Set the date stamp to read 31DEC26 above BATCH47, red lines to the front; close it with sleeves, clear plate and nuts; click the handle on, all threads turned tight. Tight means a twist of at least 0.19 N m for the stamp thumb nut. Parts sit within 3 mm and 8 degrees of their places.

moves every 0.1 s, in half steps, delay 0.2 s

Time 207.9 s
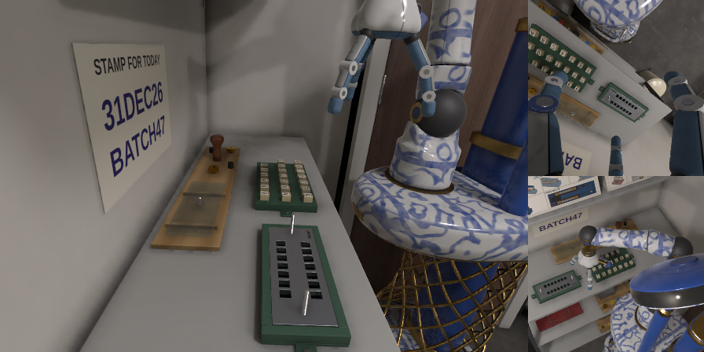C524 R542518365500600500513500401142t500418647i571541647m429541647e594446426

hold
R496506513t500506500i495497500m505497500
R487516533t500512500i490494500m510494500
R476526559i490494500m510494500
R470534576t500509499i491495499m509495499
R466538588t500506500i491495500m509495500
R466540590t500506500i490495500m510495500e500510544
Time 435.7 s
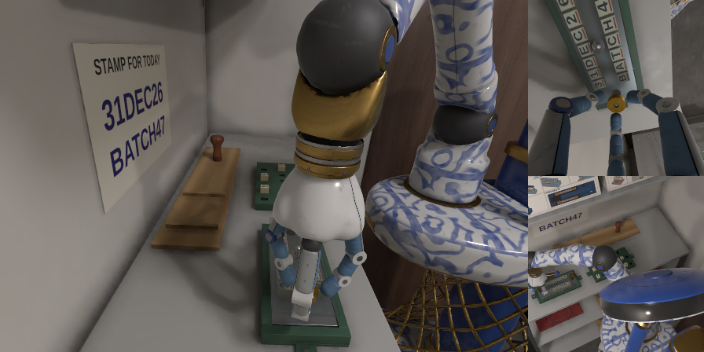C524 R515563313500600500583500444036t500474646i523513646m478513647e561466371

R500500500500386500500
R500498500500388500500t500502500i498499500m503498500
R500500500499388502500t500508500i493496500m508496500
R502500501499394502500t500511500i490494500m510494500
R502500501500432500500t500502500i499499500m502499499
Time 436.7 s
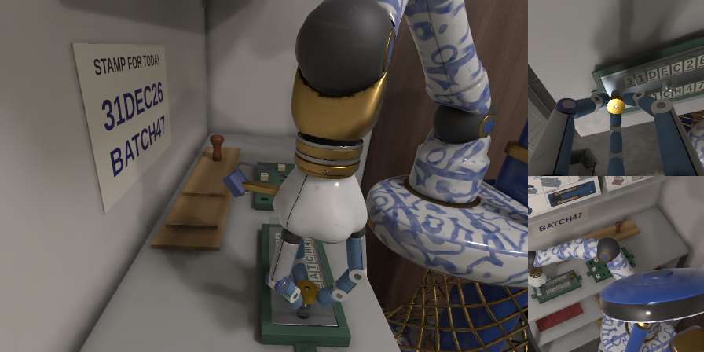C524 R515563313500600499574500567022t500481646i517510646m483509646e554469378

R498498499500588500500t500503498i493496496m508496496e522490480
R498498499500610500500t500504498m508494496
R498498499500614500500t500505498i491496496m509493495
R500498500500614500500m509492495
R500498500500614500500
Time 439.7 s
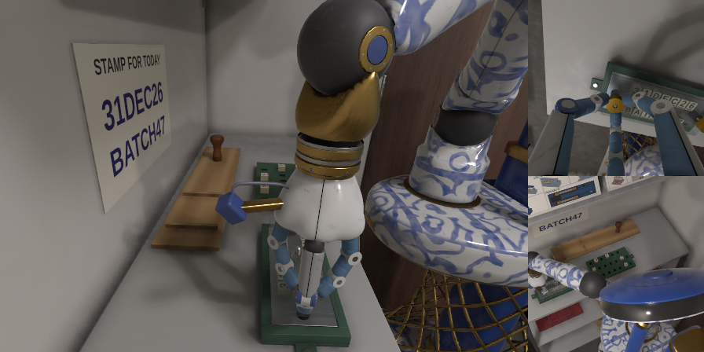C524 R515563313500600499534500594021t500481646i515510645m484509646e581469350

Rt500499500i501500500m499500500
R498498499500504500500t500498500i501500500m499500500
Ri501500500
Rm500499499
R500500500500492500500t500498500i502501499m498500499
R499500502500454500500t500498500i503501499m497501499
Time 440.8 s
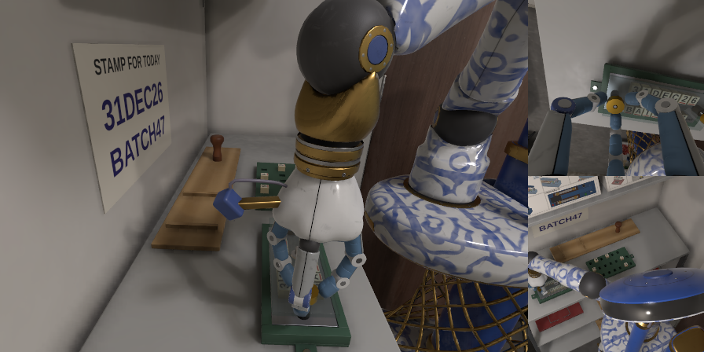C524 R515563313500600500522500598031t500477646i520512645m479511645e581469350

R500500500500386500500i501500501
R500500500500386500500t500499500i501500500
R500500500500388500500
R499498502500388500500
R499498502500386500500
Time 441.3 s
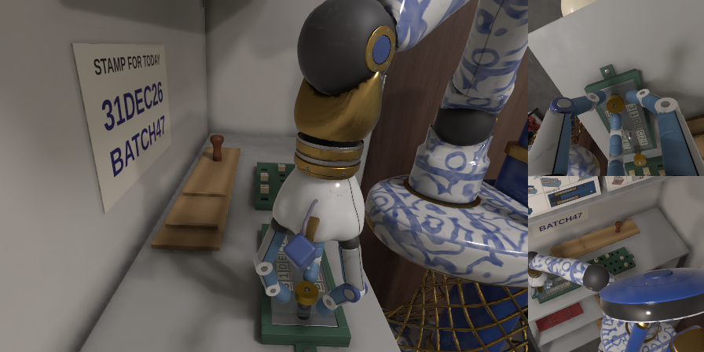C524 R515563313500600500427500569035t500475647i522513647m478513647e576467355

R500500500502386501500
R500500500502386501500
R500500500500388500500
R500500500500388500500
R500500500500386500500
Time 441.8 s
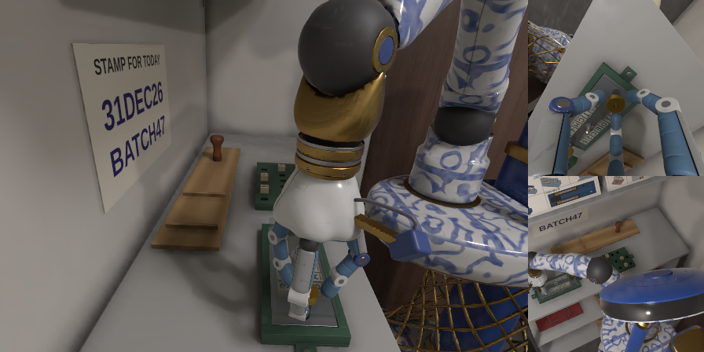C524 R515563313500600500404500473036t500474646i523513647m478513647e571466361

R500498500502386501500e487500513
R500498500502388501500
R503500499500388500500
R499500502500386500500
R499500502502386501500
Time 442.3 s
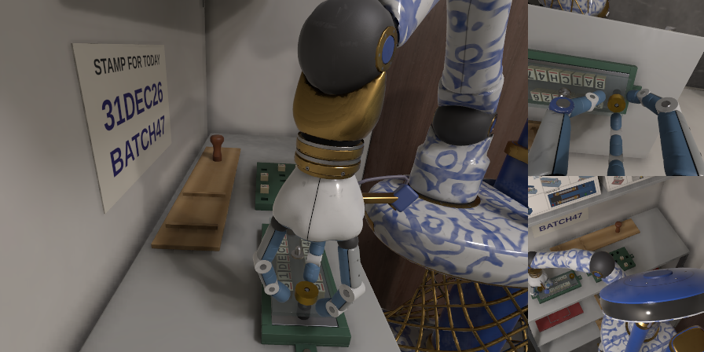C524 R515563313499600500473500404036t500474646i523513647m478513647e567465365

R500500500502386501500
R500500500500386500500
R500500500500388500500
R500500500502388501500
R500500500502386501500
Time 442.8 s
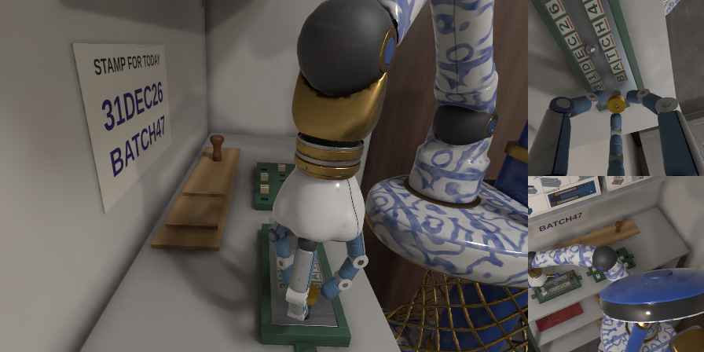C524 R515563313500600500570500428036t500474646i523513647m478513647e562466370

R500500500500386500500
R500498500500388500500t500502500i497499500m502499500e485504514
R502500501500388500500t500508500i493496500m507496500
R502500501500394500500t500512500i490494500m510494500
R499500502500432500500t500502499i496498498m504498498
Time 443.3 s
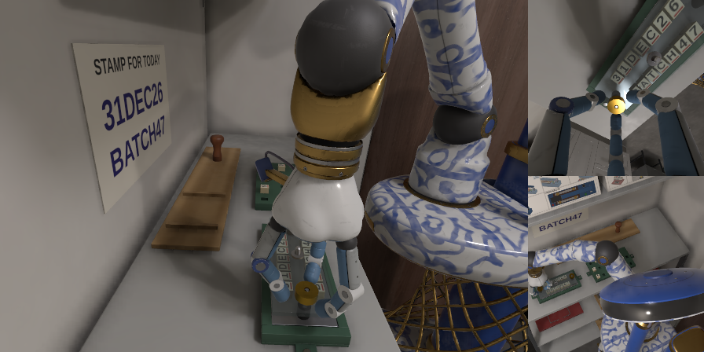C524 R515563313500600500597500522035t500474646i522513647m478513647e557468375

R499498502500474500500t500504497i493496496m507496496
R500500500t500507496i491494494m513494493
Rt500506498i493495497m510496496
R500498500500508500500t500504499i496497498m508497497
R499498502500546500500i495496498m508496497
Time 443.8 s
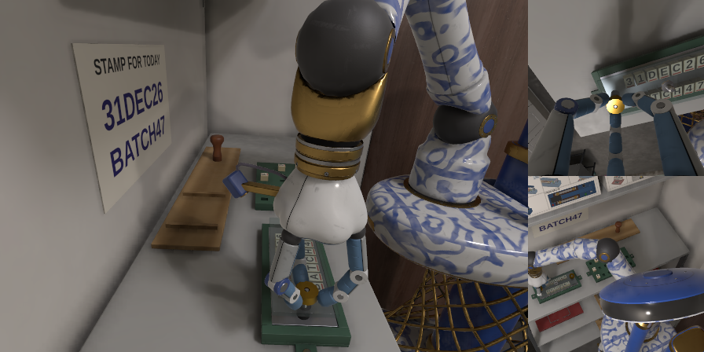C524 R515563313500600500574500567022t500481645i515509645m482509646e554469377

R499498502500588500500
R499498502500610500500
R500500500500614500500t500505498i493497497m509495496
R498500499500614500500t500506497i491496496m509494495
R497498501500614500500m510493495
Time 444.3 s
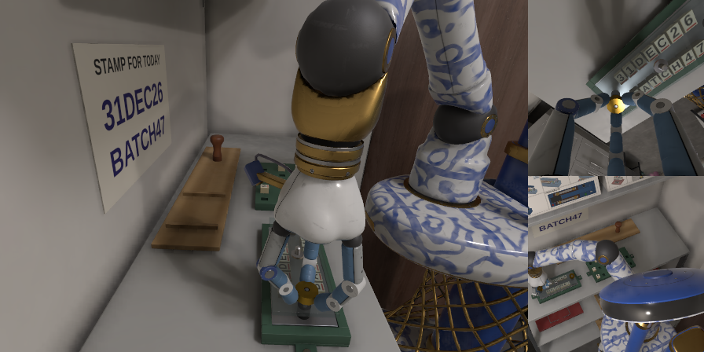C524 R515563313500600500599500511022t500481646i516509646m483510646e558467374

R499498502500612500500i490496496m509493495
R499498502500612500500
R500498500500614500500
R500498500498614499500
R500498500498614499500e524496479
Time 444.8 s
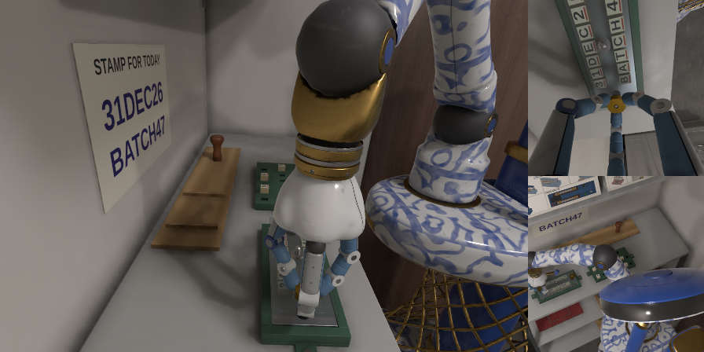C524 R515563313500600500569500427021t500482645i516509646m484510646e562466370

R500498500500614500500
R500498500500614500500
R500498500500612500500
R500498500500612500500
R500498500500614500500
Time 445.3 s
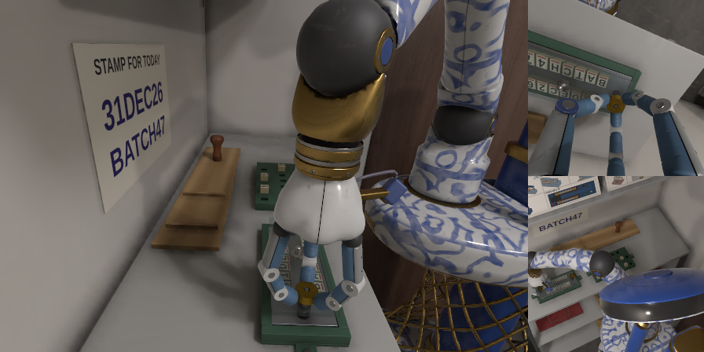C524 R515563313500600500472500404021t500481645i516509646m484509646e567465365

R500498500500614500500
R500498500500614500500
R500498500500614500500
R500498500499614502500
R500498500499612502500
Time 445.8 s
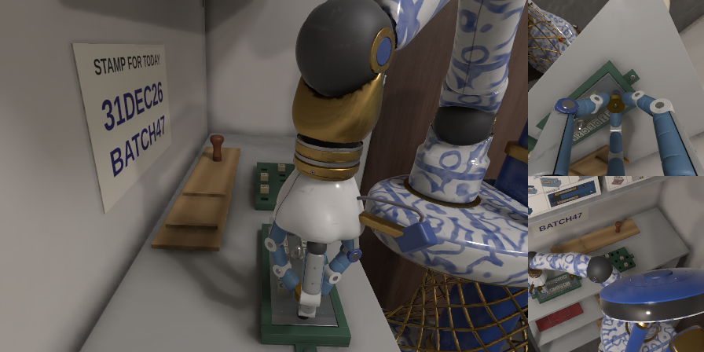C524 R515563313500600500403500475021t500481645i516508646m484509646e571466360

R500498500498612499500
R500498500498614499500
R500498500500614500500e523508476
R500498500500614500500
R500498500500614500500
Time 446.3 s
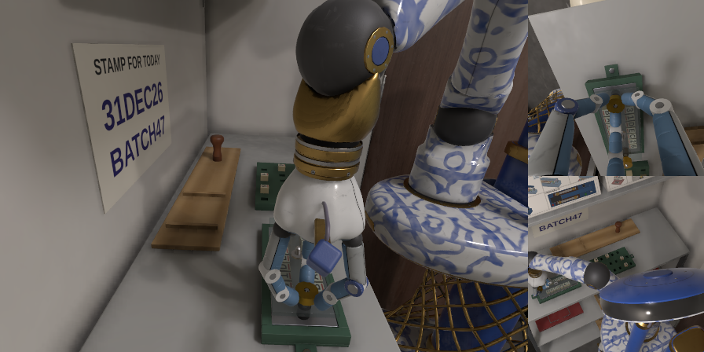C524 R515563313500600500436500577021t500481646i516508646m483509646e577467354

R500498500500612500500
R500498500500612500500
R500498500500614500500
R500498500500606500500t500505498i493498497m507495496
R500498500499568502500t500502499i498499499m502498499
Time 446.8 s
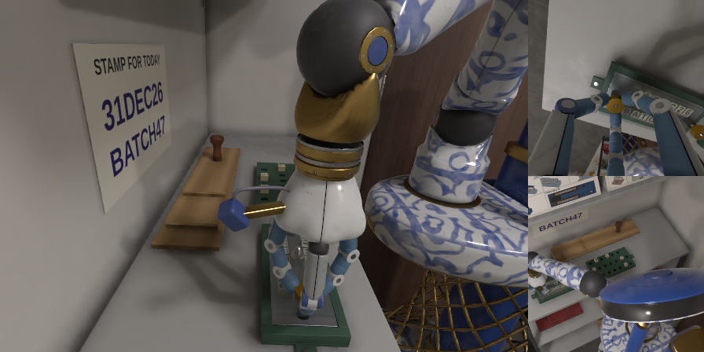C524 R515563313500600500523500597021t500481645i516509646m483509646e581469350

R499498502499526502500t500499500i501500500m499500500
R499498502500504500500t500498500i501500500m499501500
Ri501501500m499501500
Rt500499500
R500500500500492500500t500498500i502501500m499501500
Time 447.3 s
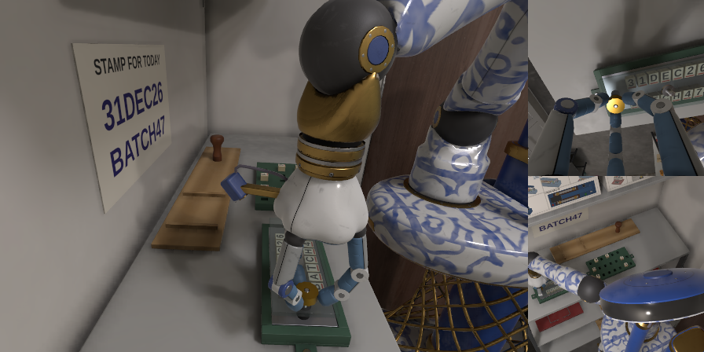C524 R515563313500600500568500573025t500479646i517509646m481510646e583471347

R500500500500454500500t500497500i503502500m498501500
R500500500500412500500t500498500e489492513
R499500502500392500500t500498500i503502500m498501500
R500500500502388501500m498501500
R500498500500386500500t500498501i502501500m498501500
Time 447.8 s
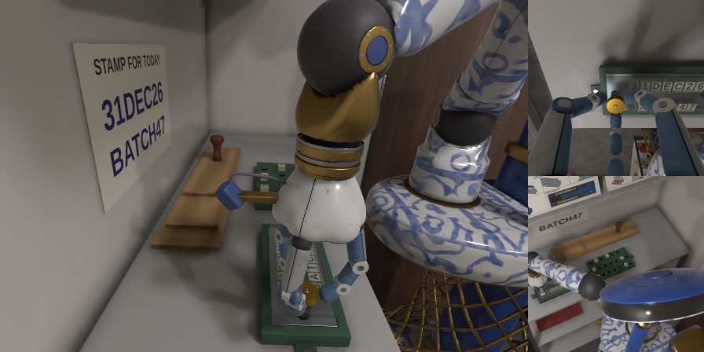C524 R515563313500600500541500591030t500477646i520511646m480511646e582470348

R500498500500386500500i501501500m499501500
R499498502500386500500m499501500
R500500500500386500500
R500500500500388500500
R500500500500388500500
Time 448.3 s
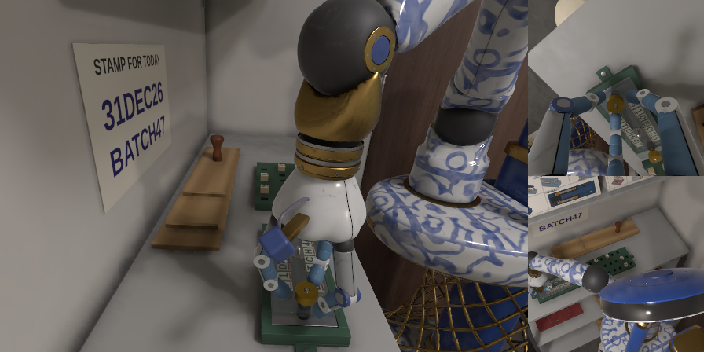C524 R515563313500600500443500582035t500474647i522512646m478512647e577467354

R500500500502386501500
R500500500502386501500
R500498500500388500500
R500498500500388500500e487498515
R500500500500386500500
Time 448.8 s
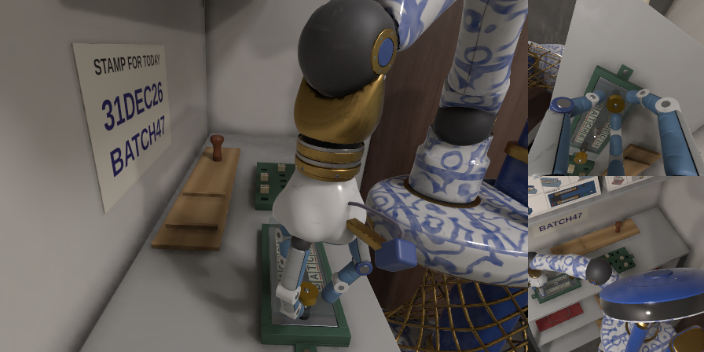C524 R515563313500600500400500493035t500474647i522513646m477513647e572466360

R500500500500386500500
R499500502502388501500
R499500502502388501500
R500500500500386500500
R500498500500386500500
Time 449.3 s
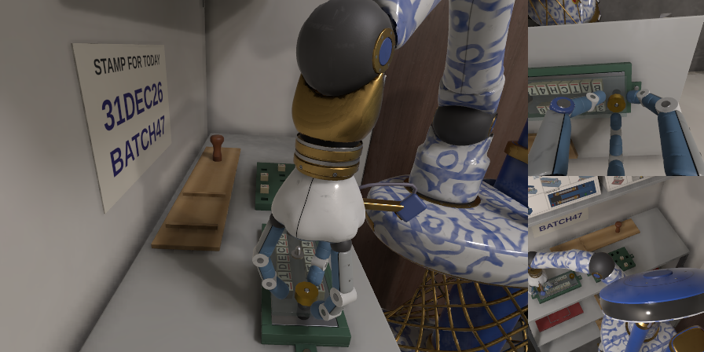C524 R515563313499600500454500411036t500474647i522513646m477513647e568465364

R502498501502386501500
R502500501502388501500
R500500500500388500500
R500500500500386500500
R500500500500386500500e485504512
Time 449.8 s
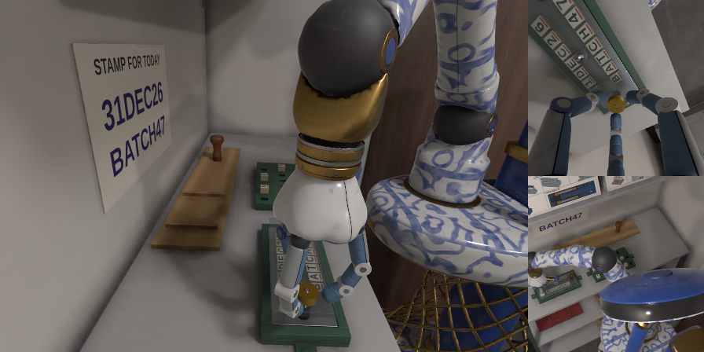C524 R515563313500600500553500415036t500474647i522513646m477513647e563466369

R500500500502386501500
R500500500502386501500
R499500502500388500500t500503500i498499500m502499500
R500500500500388500500t500508500i493496500m507496500
R500500500500394500500t500507500i494497500m506497500
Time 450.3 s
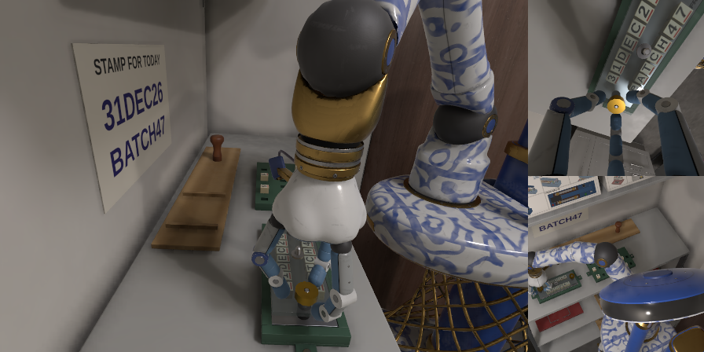C524 R515563313500600500600500503036t500474647i522513646m477513647e558467373

R500500500500432500500t500504498i495497498m506497498
Rt500506497i492495496m509495496
R502500501500496500500t500508496i490494495m512494494
Rt500505499i495497498m507497497
hold
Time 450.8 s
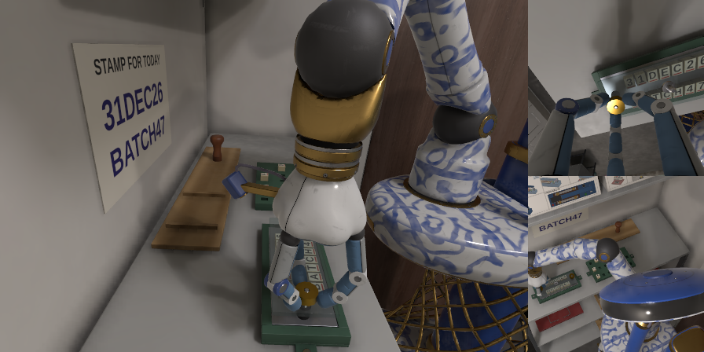C524 R515563313500600500574500567022t500481646i516509645m483509646e554469377

R499498502500508500500t500506498i493496497m509497496
R499498502500546500500t500512494i486492492m515493492
R500498500500588500500t500515493i482490490m520490489
R500498500500610500500t500516492i480490489m520488488
R500498500498614499500t500517491i477489486m522486485
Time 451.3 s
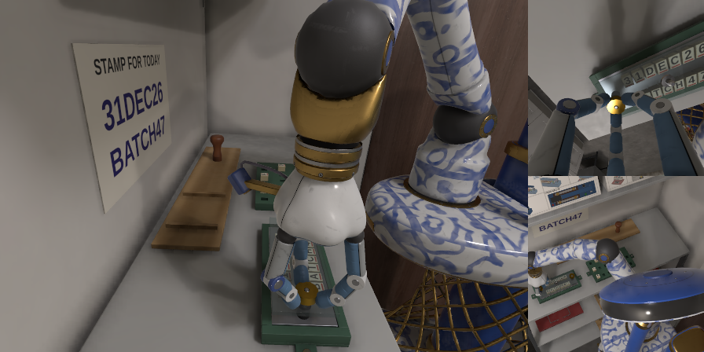C524 R515563313500600500591500541020t500482646i516508645m484510646e556468376

R500498500498614499500t500519490i474489484m524483484
R500498500500614500500t500519489i473489482m525482482
R500498500500612500500m524482482
R500498500500612500500i472490482
R500496500500614500500
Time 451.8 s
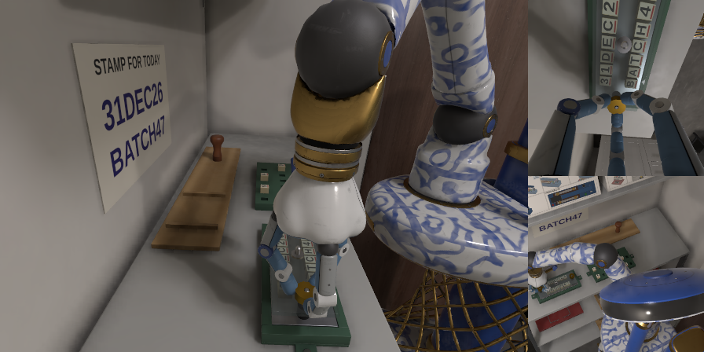C524 R515563313500600500587500451019t500483645i516507645m485511645e560467372

R500496500500614500500
R498496499498614499500
R498496499498614499500e522498478
R498498499500614500500i472491483m524481482
R498498499500614500500
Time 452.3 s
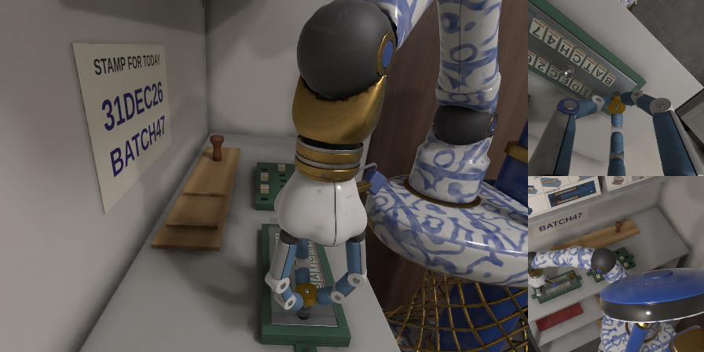C524 R515563313500600500503500400019t500483645i516507645m485511645e565466368

R498498499500614500500
R498498499500612500500i471492483
R497498501499612502500
R497496501499614502500
R497496501500614500500
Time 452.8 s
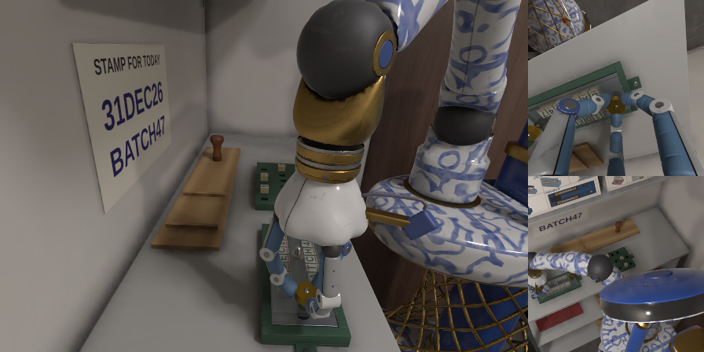C524 R516563313500600500416500446019t500483645i515507645m484509646e570466362

R497498501498614499500
R497498503498614499500
R499498504500614500500
R499498502500614500500e523508474
R499498502500614500500
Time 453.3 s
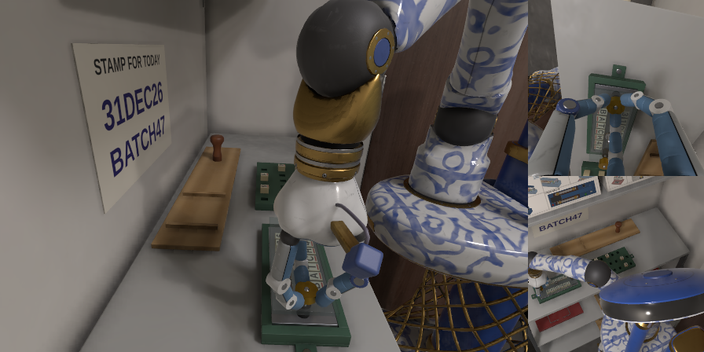C524 R515563313500600499411501545019t500483645i514508645m483509646e574466358

R499498502500612500500
R501500503500612500500
R502498501500614500500
R502498501500614500500
R500498500500614500500
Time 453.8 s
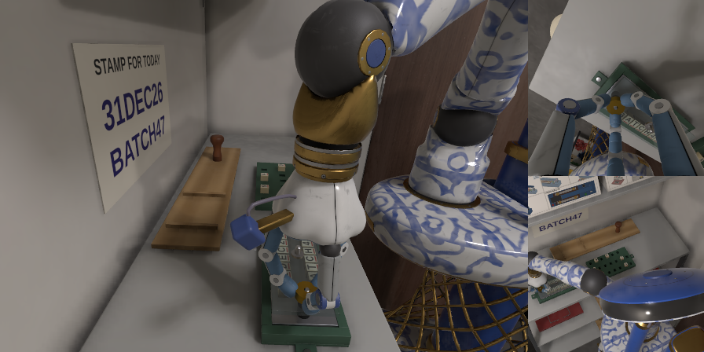C524 R515564313500600500493500600019t500483645i514508645m483509646e579469352

R500498500500606500500t500515493i480492489m521487487
R502496501499566502500t500505498i493498497m508495497
R502498501499526502500t500499500i501500500m499500500
Rt500499500m499500500
R500498500t500499499i501501499m498500499
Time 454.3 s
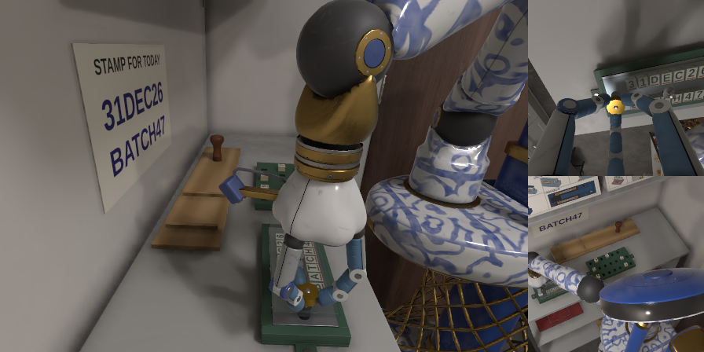C524 R515563313500600500568501574021t500482646i515508646m483510646e583471347

hold
R500498500500492500500t500499499i500501499
R500500500500454500500t500496500i502502500m497501500
R500500500502412501500i502502500
R499500502502390501500t500498500i502502500
R499500502502388501500t500499501i503502501m499501501
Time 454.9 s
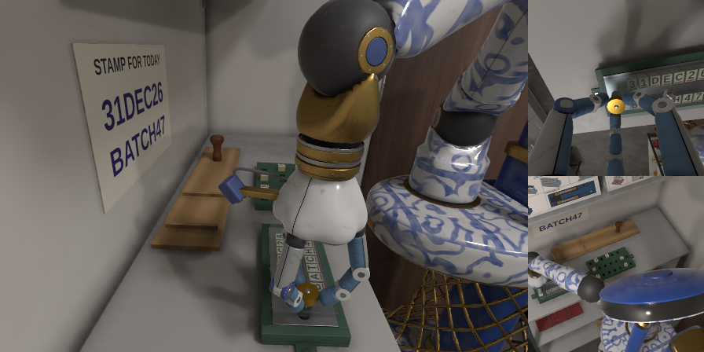C524 R515563313500600499558501581026t500479645i517510645m480510646e583471348

R500500500500388500500t500498501m499502500
R500498500500388500500i503501501e486492516
R500498500500386500500i502501501m500501500
R502500501502386501500
R499500502502388501500t500499500
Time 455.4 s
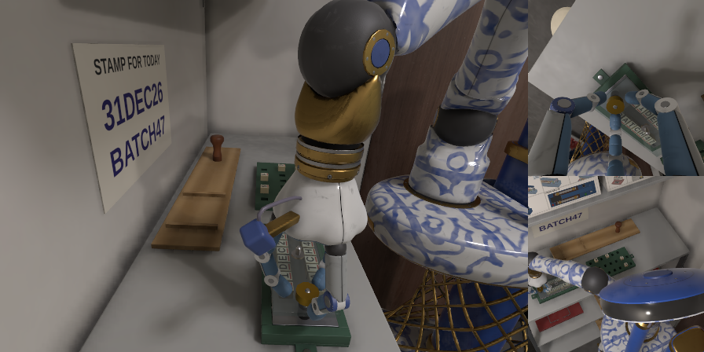C524 R515563313500600500462500593033t500475646i521512646m478512646e578468353

R500498500500388500500
R500498500501388498500
R499500502500388500500
R500500500500388500500
R500500500502386501500
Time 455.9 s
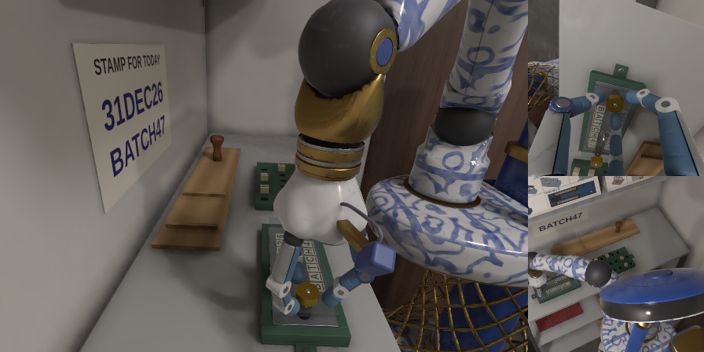C524 R515563313500600500401500515035t500474646i522513647m478513646e574466358

R500500500502386501500
R500500500500388500500
R500498500500388500500
R500498500500388500500
R500500500502388501500e485502512
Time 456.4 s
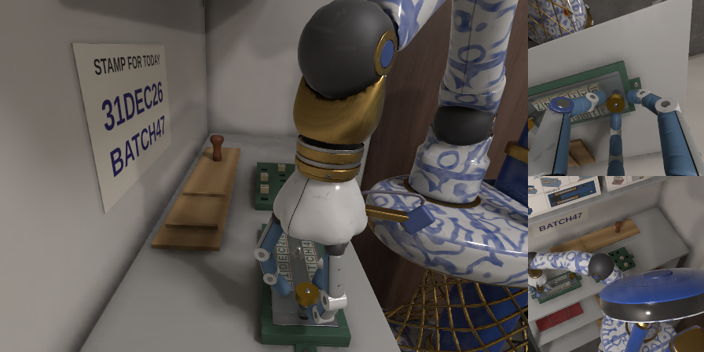C524 R515563313499600500436499423035t500474646i522513647m478513646e569465364

R500500500502388501500
R500500500502386501500
R499500502500386500500
R499500502500388500500
R500500500500388500500
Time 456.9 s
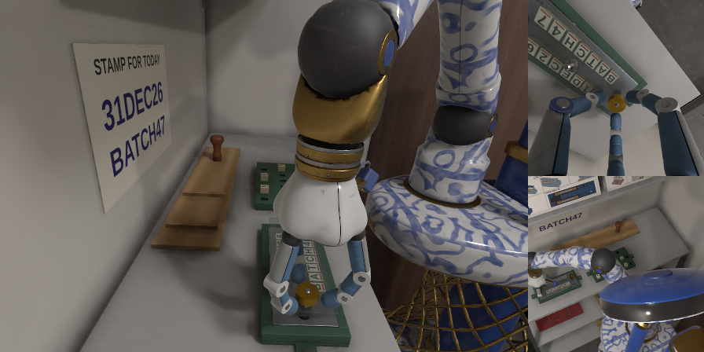C524 R515563313499600500533500406035t500474646i522513647m478513646e564466368

R500500500502388501500
R500500500502388501500t500502500i498499500m502499500
R502500501500386500500t500507500i493496500m507496500
R500498500500394500500t500511500i490494500m510495500
R500498500500434500500t500502500i497498499m503499499e494502506
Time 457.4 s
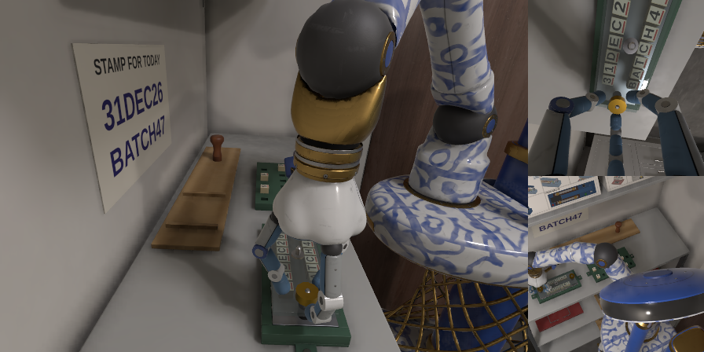C524 R515563313500600500598500479035t500474646i522513647m478512646e559467373

R500500500500474500500t500506497i489494494m511494494
Rt500513492i480488486m521489486
Rt500514492m521489487
Rt500512494i482490489m519491489
R500498500500518500500m519492490
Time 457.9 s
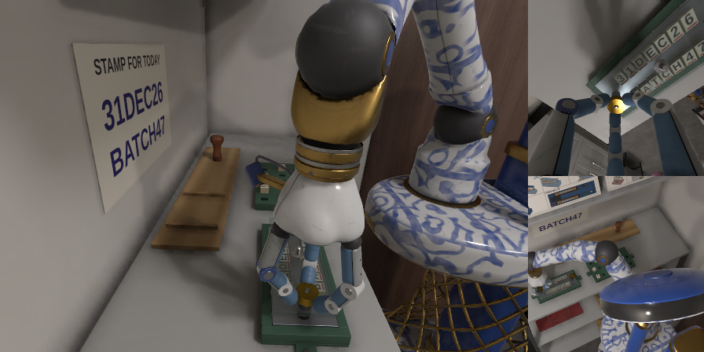C524 R515563313500600500595500530021t500482645i516509646m483508645e557468375

R500498500500560500500
R500498500500596500500
R499498502500612500500t500512494i480489488m520491489
R499498502498614499500t500514493i477488486m522489487
R500498500498614499500t500516491i475487483m525488484
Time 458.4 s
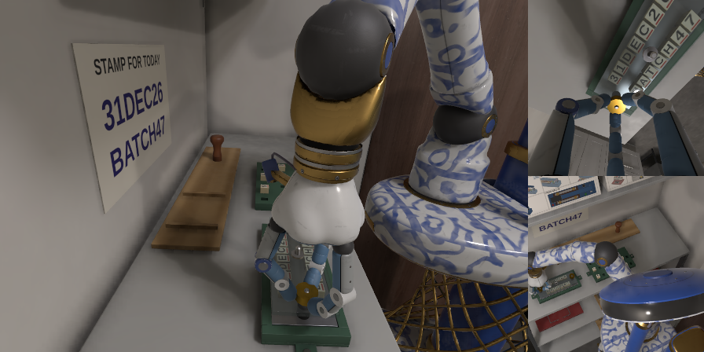C524 R515564313500600500600500492020t500483645i516509645m484508645e559467373

R500498500500612500500t500518490i473486482m525487483
R500498500500612500500
R500498500500614500500t500517491
R500498500500614500500
R500498500500612500500
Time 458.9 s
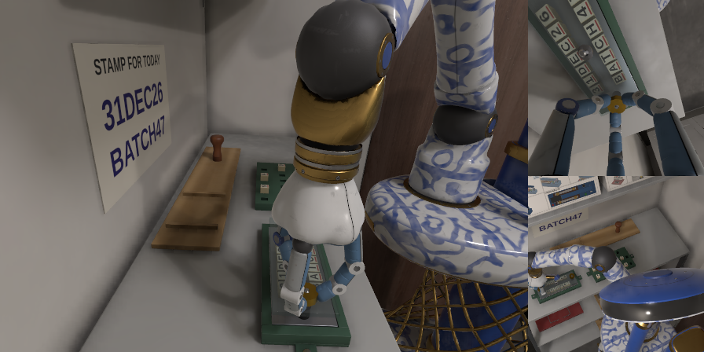C524 R515564313500600500544500410019t500483644i516508645m484508645e563466369

R500498500498612499500
R500498500498614499500
R500498500500614500500e523500476
R498498499500614500500
R498498499500612500500
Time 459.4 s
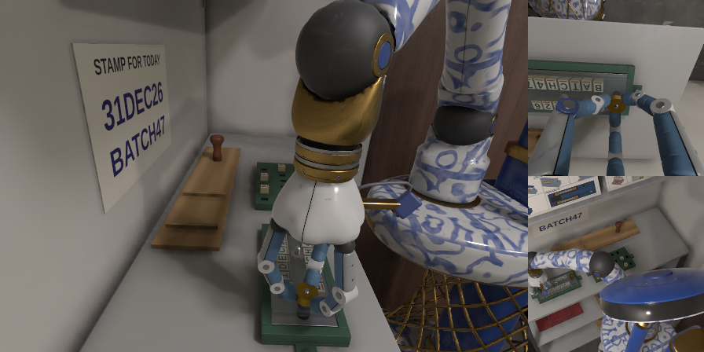C524 R515564313500600500446500416019t500483644i516508645m484507645e568466364

R498498499500612500500i473487482m525489484
R498498499500614500500
R498498499499614502500
R497498501499614502500
R497498501500612500500
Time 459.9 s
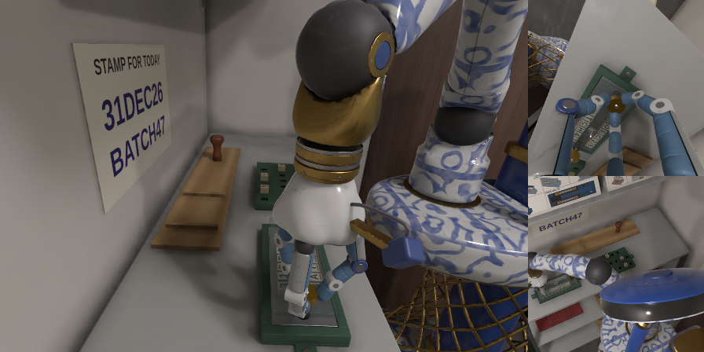C524 R515564313501600500400501503019t500483645i516508645m484507645e573466359

R497498501500612500500
R497498501500596500500
R497500501500556500500i471489481m523486484
Ri470492482
R499498502i471495483m522482484
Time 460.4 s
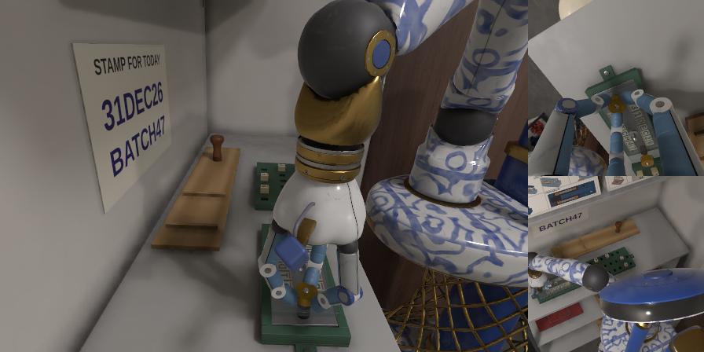C524 R515564313500600500447500585019t500483645i517505645m486511645e577467354

hold
R499498502499514502500i471496483m522481483
R499498502500550500500e513506485
R499498502500582500500t501518490i471497483m522480483
R500498500500594500500
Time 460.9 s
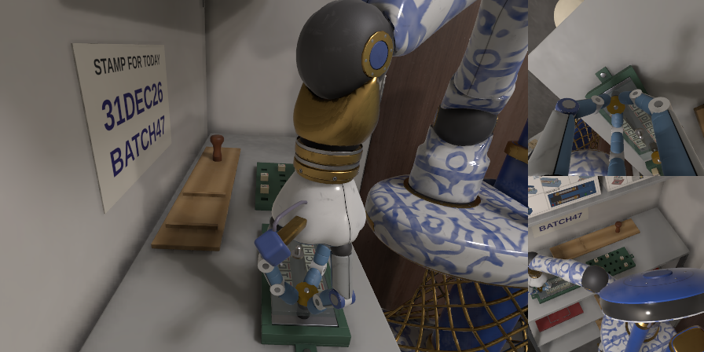C524 R515564313500600500458500591019t500483644i516504645m486511645e577468353

R502498501500582500500i470499483m520477483
R502498501500546500500t501517491m519475483
Rt501517491i469502483m518473482
hold
Rt501517491i468504483m517472482
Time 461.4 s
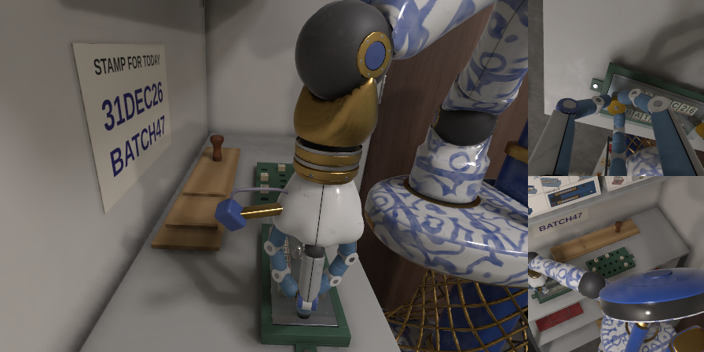C524 R515564313500600500521500598018t500484644i516502644m487514645e581470349

R501498503500510500500
R501498503500528500500t501517491i468505483m517470482
R500498500500536500500
R500498500499524502500t501517490i468506483m517470481
Rt501517491
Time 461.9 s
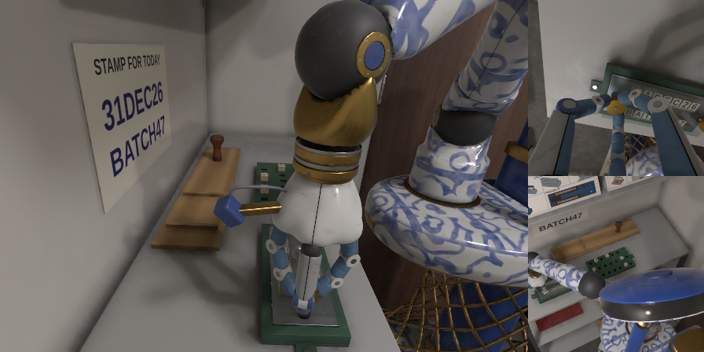C524 R515564313500600500529500596018t500483644i515503644m486513645e581470349

R502498501500504500500t501517491m517469481
Rt501517491i469505484
Rt501517490m518469480
Rt501511495i480501491m514481489
Rt500502499i497500499m503497499
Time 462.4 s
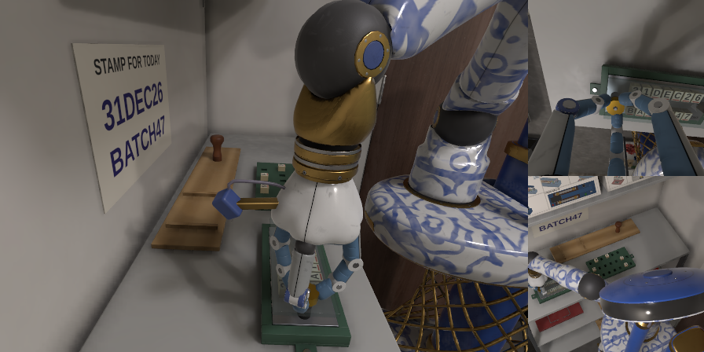C524 R515564313500600500539500592019t500483644i514505644m484511646e582470348

Rt500499500i501500500m501502500
Rt500499500i501501500m500501500
Rt500498500i500502500m498501500
Rt500498500i501502500
Rt500494500i504506500m495501500
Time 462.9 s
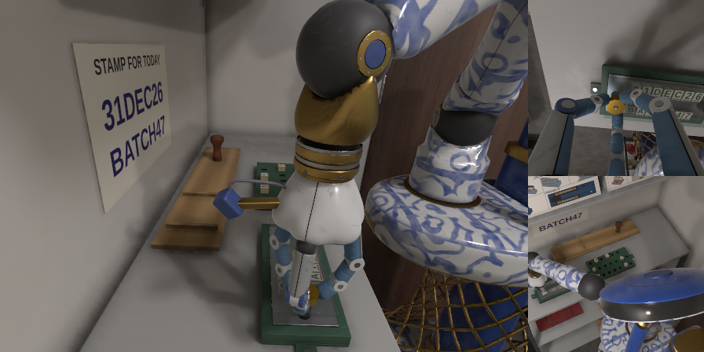C524 R515564313500600500539500592024t500481645i518505645m483513646e582470348

Rt500494501i506508501
Ri505508501
Rt500497501i503504501m498500500
R500488500500496500500t500494501i504503501m495502501
R499464502500488500500t500492500i506504500m493503500
